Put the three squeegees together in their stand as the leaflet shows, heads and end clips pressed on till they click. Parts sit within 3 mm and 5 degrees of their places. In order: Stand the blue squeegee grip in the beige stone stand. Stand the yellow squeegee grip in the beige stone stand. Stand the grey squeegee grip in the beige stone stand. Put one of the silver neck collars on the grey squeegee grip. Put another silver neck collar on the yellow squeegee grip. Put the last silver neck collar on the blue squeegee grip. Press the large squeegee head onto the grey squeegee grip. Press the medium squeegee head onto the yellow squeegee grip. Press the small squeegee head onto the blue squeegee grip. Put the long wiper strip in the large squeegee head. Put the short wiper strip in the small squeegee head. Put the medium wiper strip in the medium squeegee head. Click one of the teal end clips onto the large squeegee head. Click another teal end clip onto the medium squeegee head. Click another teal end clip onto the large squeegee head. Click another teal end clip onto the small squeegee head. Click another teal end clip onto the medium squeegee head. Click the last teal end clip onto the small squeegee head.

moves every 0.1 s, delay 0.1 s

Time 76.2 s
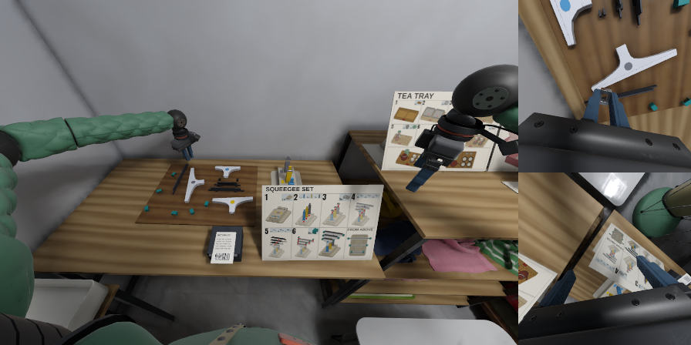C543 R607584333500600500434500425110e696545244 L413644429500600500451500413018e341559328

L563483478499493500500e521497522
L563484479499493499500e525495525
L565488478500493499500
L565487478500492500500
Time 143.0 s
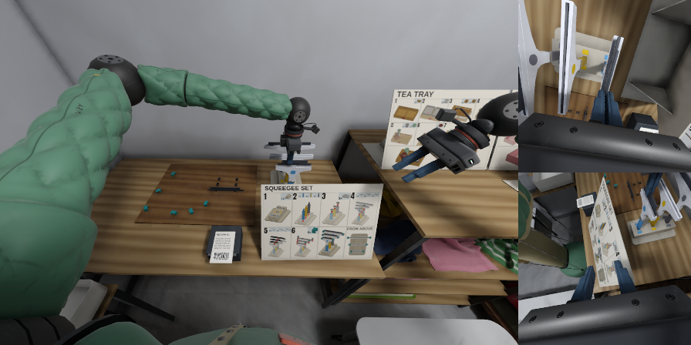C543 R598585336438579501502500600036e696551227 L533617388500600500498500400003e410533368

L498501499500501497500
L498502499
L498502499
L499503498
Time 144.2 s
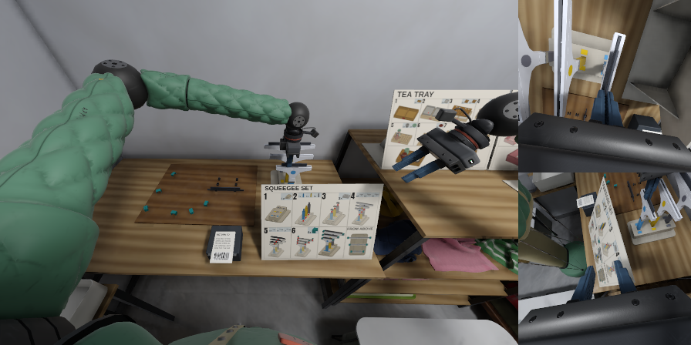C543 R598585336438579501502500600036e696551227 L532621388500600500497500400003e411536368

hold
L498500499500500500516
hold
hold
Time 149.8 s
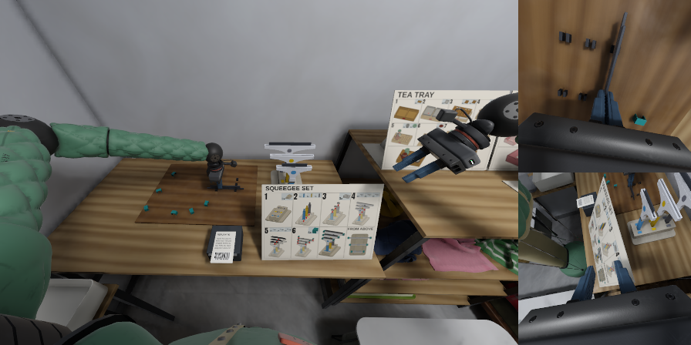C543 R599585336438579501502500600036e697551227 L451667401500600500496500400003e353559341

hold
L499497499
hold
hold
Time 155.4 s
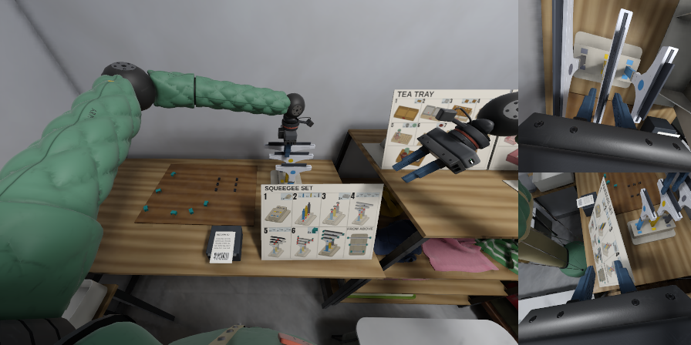C543 R598585336438579501502500600036e696551227 L532620408499600499498499400038e415537369

hold
L499498499
L499494499
L497489499
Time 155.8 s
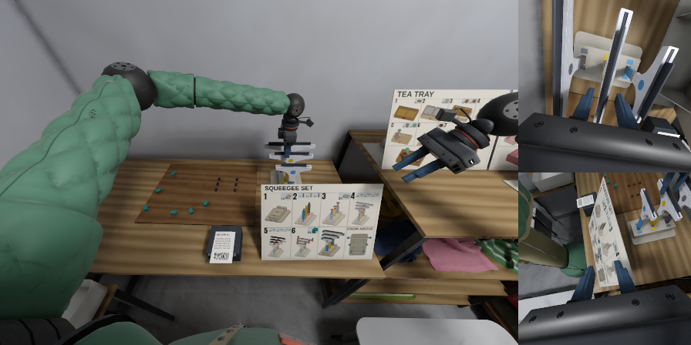C543 R598585336438579501502500600036e696551227 L532621408499600499498499400038e415537369

L492480497
L484473494
L472473490e478488493
L461480487500501500500e468491490
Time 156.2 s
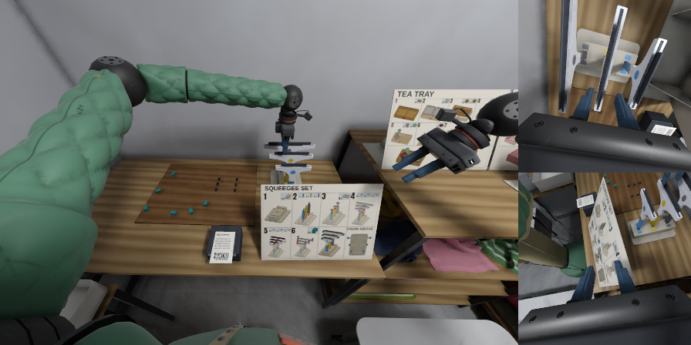C543 R598585336438579501502500600036e696551227 L528612407500600500498500400038e410534368

L450493484e459498487
L444507482e454506485
L441518482500500500500e452511483
L443524482500501500500e454515482
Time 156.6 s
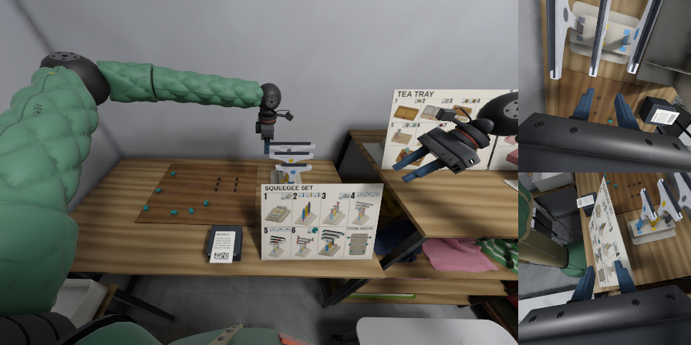C543 R598584336438579501502500600036e696551227 L507611400500600500497500400038e391531361

L443529481e454519480
L446530482e457519479
L445533482e458518477
L445535482500501500500e461520476
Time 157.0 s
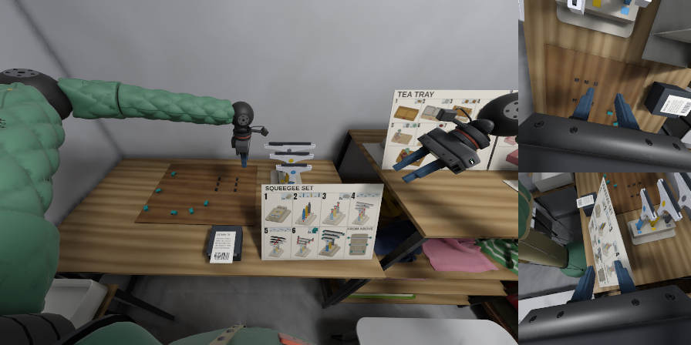C543 R598585336438579501502500600036e697551227 L483624393500600500496500400038e370537352

L447536482e463519475
L449536483e467519475
L450537484e470520475
L450540484500501500500e471520474
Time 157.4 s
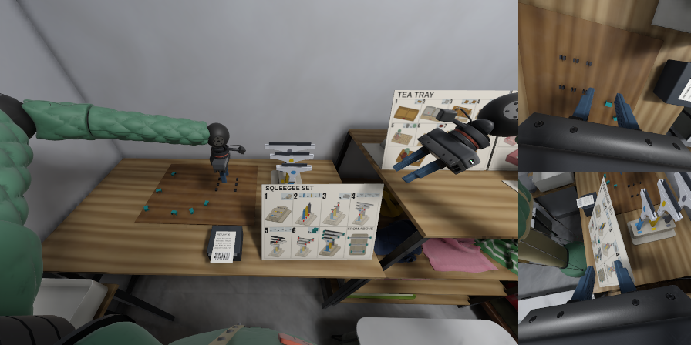C543 R599584336438579501502500600036e697551227 L461640386500600500495500400038e352545340

L454540485
L459539486
L467536489
L478528493
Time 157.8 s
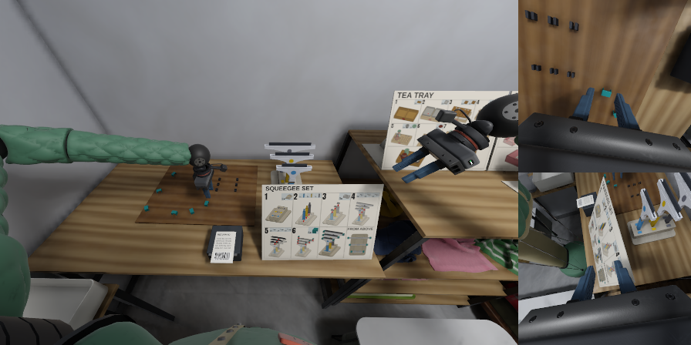C543 R599585336438579501502500600036e697551227 L443658380500600500494500400038e340553327

L487519495
L494510498
L498503499
hold
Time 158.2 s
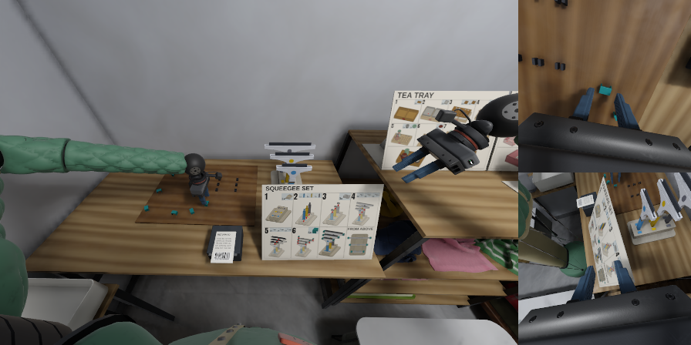C543 R599585337438579501502500600036e697551227 L438666379500600500494500400038e337558324

L499499499500501500500
hold
hold
L499501499500501500500
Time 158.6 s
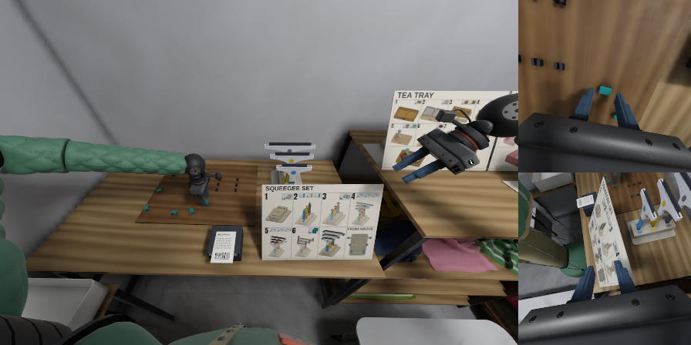C543 R599585336438579501502500600036e697551227 L438666379500600500493500400038e337558324

L498503499500502500500
L498507498500502500500e505501506
L498511498500502500500
L499512499500502500500
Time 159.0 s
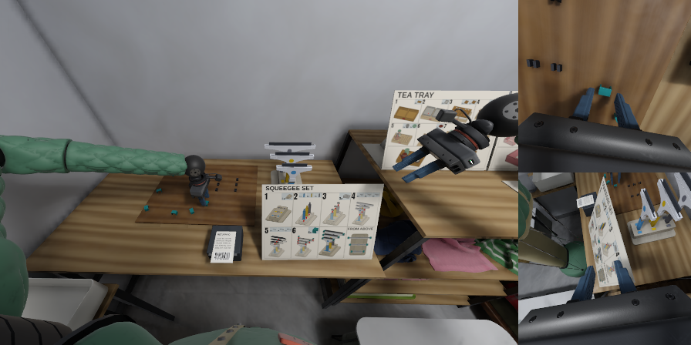C543 R599585337438579501502500600036e697551227 L438668379500600500491500400038e337557324

L499511499
L499508499
L500505499
L500502499
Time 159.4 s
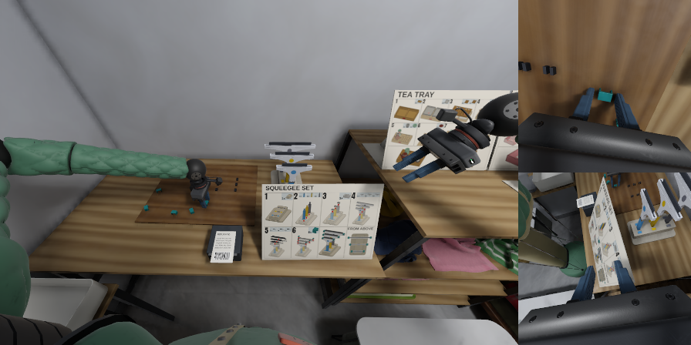C543 R599584336438579501502500600036e697551227 L437672378500600500490500401038e338559325

hold
hold
L499499499501500500462
hold
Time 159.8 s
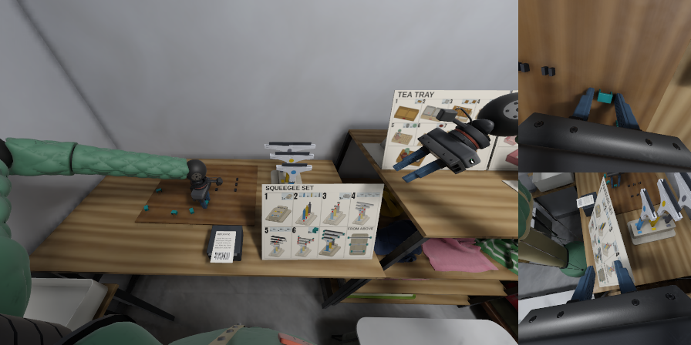C543 R599584336438579501502500600036e697551227 L437673378500600500490500401038e338560326

L499499499500500500500
hold
hold
L500495500
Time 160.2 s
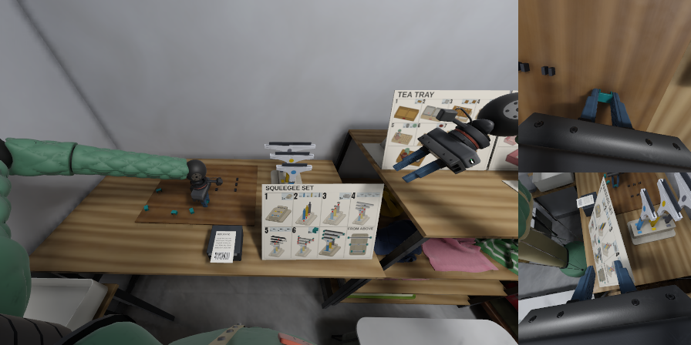C543 R599584337438579501502500600036e697551227 L437673378500600500490500401022e338560326

L501489500
L506480504
L513471508e509489511
L523464515500499500500e517485519
